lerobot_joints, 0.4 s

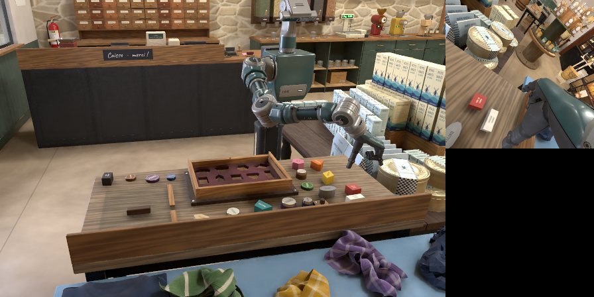R joints 73 13 -53 53 85 -80 -52, 669 22 168, 2 1 -100, 12 99 1, 72, tips 15 -12 123, 15 105 124, 6 44 74, -10 40 66, -22 39 59. Torso joints 743. Base. Camera 1572 -755 699, -88 26 -40, 28 96 1
{"j1.pos": 72.8, "j2.pos": 13.0, "j3.pos": -52.6, "j4.pos": 53.2, "j5.pos": 84.5, "j6.pos": -80.0, "j7.pos": -52.2, "grip.pos": 75, "thumb_x.pos": 15.1, "thumb_y.pos": -12.3, "thumb_z.pos": 123.0, "index_x.pos": 15.1, "index_y.pos": 105.5, "index_z.pos": 123.7, "middle_x.pos": 6.3, "middle_y.pos": 43.6, "middle_z.pos": 74.1, "ring_x.pos": -9.7, "ring_y.pos": 40.0, "ring_z.pos": 66.3, "little_x.pos": -21.6, "little_y.pos": 39.0, "little_z.pos": 59.5, "t1.pos": 742.8, "forward.pos": 0.0, "left.pos": 0.0, "turn_left.pos": 0.0}

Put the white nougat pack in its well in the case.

{"j1.pos": 73.5, "j2.pos": 12.2, "j3.pos": -52.5, "j4.pos": 50.4, "j5.pos": 86.9, "j6.pos": -85.0, "j7.pos": -58.8, "grip.pos": 75, "thumb_x.pos": 14.9, "thumb_y.pos": -12.0, "thumb_z.pos": 123.1, "index_x.pos": 15.0, "index_y.pos": 105.7, "index_z.pos": 124.2, "middle_x.pos": 6.1, "middle_y.pos": 43.9, "middle_z.pos": 74.0, "ring_x.pos": -9.7, "ring_y.pos": 40.7, "ring_z.pos": 66.1, "little_x.pos": -21.4, "little_y.pos": 39.0, "little_z.pos": 59.4, "t1.pos": 742.8, "forward.pos": -0.1, "left.pos": -0.1, "turn_left.pos": 0.0}
